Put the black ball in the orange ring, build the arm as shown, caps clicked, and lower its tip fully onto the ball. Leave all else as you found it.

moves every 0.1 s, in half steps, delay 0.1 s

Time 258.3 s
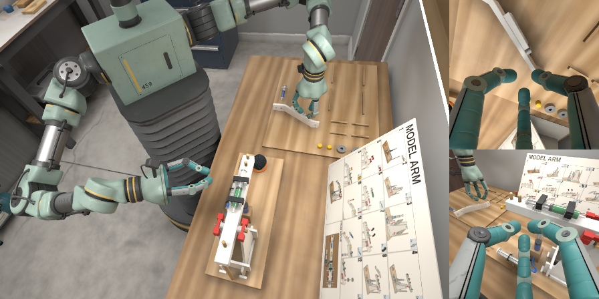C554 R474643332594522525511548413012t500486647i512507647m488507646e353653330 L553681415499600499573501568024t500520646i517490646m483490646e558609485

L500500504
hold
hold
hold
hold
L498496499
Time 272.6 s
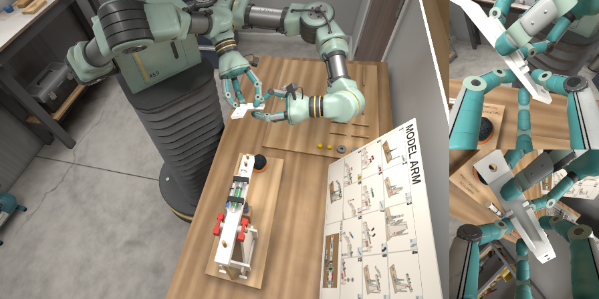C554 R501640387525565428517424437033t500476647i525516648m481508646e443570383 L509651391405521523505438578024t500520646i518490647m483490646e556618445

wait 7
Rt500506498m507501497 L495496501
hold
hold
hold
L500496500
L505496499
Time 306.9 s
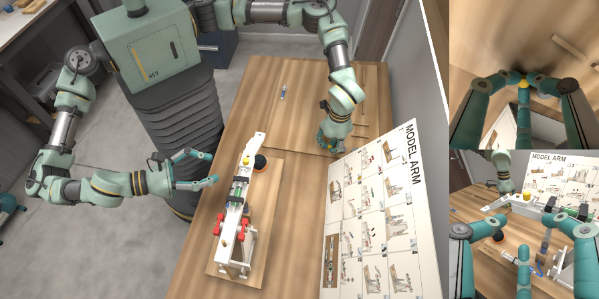C554 R476643336594522525512549414053t500465647i530518647m470517646e357653343 L568696386500600500571500570011t500512646i512493646m488493646e559614453

L489446498500498500500
L479436492500494500500
L454424475500490500500
L429418462500484500500
L412416452500482500500
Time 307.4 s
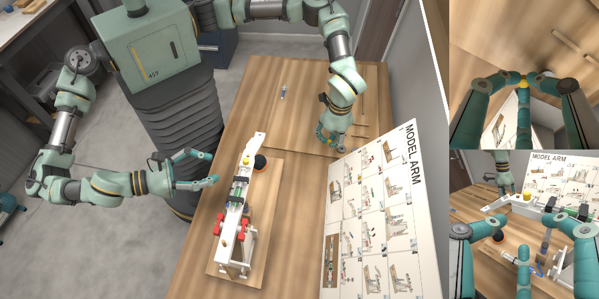C554 R476643337594522525512549414053t500465647i530518647m470517646e357653343 L565685385500600500569500572011t500512646i512493646m488493646e559608453

L405418448500480500500
L403418447499480502500
L403420447499478502500
L400416445499478502500
L398416444500478500500
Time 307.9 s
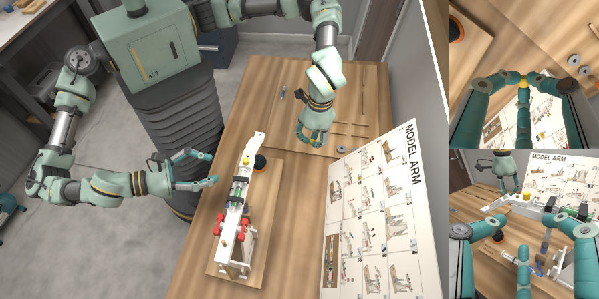C554 R476643336594522525512549414053t500465647i530518647m470517646e357653343 L546668373500600500558500582011t500512646i512493646m488493646e553599443

L398414444500478500500
L401418448500478500500i489505494
L402420449500478500500
L403420447500480500500
L402418446499480502500
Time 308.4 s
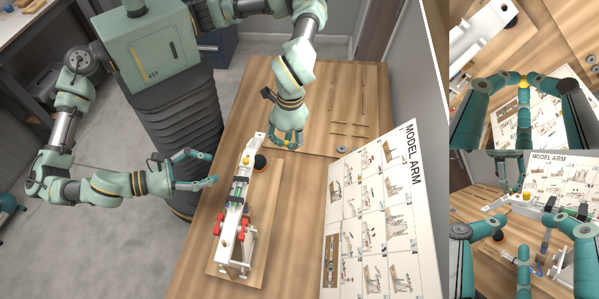C554 R476643336594522525512549414053t500465647i530518647m470517646e357653343 L525650361500600500543500590011t500512646i511493646m488493646e542589430

L400416445499478502500
L408428452499480502500
L420444459498482499500
L445476472498488499500
L467502485
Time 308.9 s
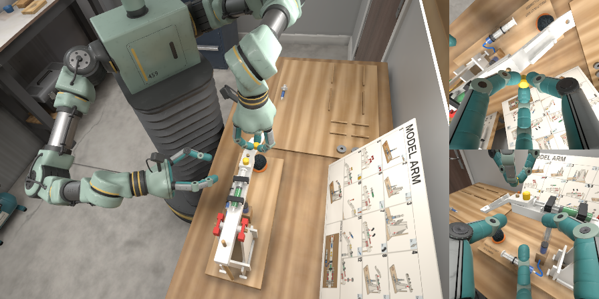C554 R476643336594522525512549414053t500465647i530518647m470517646e357653343 L504635349500600500529500596011t500512646i511493646m488493646e525580417

L489516496
L499518502
hold
hold
hold
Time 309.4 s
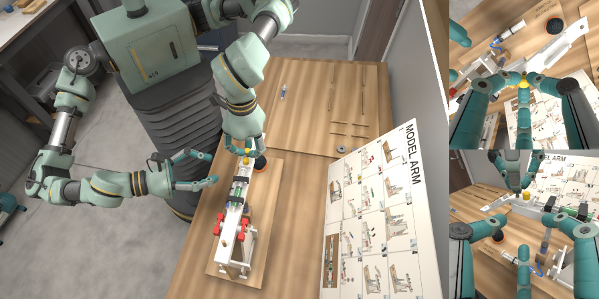C554 R476643336594522525512549414053t500465647i530518647m470517646e357653343 L500637346500600499526501596011t500512646i511493646m488493646e522581414

hold
hold
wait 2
L501500505
R501496503 L503500507
hold
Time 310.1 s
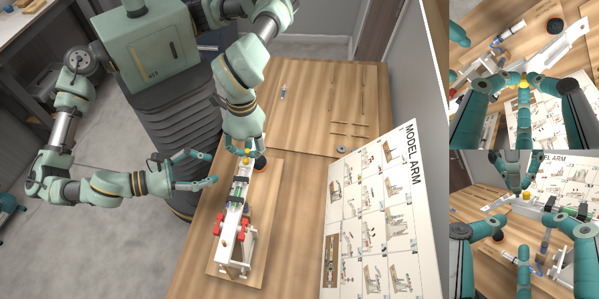C554 R476643336594522525512549414053t500465647i530518647m470517646e357653343 L500637346500600499526501596011t500512646i511493646m488493646e522582414

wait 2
L500500504
L500502504499498502500
hold
L500502504497500501500
hold
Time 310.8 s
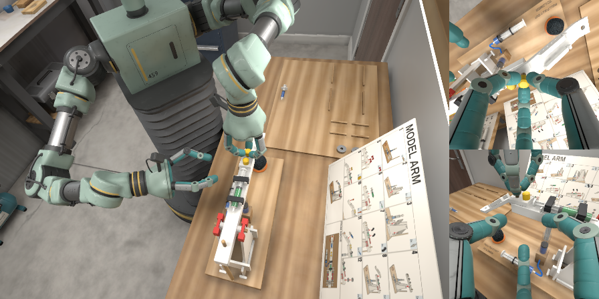C554 R476643336594522525512549414053t500465647i530518647m470517646e357653343 L501638347500600499526501597011t500512646i511493646m488493646e523582415

L498502503
L500502504
L500506504
L500506504
L501508503
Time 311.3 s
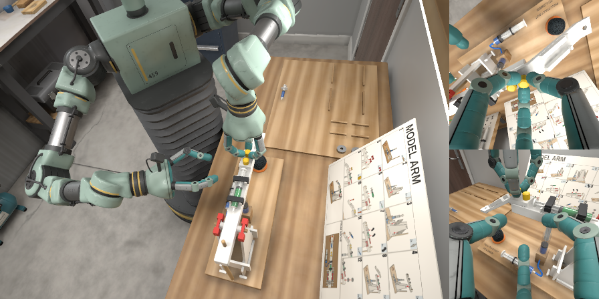C554 R476643336594522525512549414053t500465647i530518647m470517646e357653343 L500639347500600498526502596011t500512646i511493646m488493646e524583415

hold
hold
hold
L500498504
Li490507494
Lt500494498i492505496m509504496
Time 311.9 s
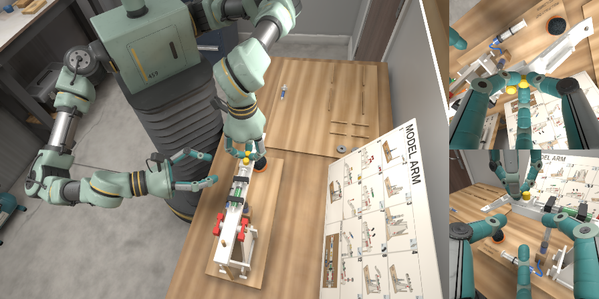C554 R476643336594522525512549414053t500465647i530518647m470517646e357653343 L500640347500600498526502596010t500512646i511493646m488493646e524583415

Lt500498499i497502499m503501499
Lt500501500i500499500m499500500
Lt500502500i502499500m498499500
Lt500503500i503498500m497499500
Lt500504500i504498500m497498500
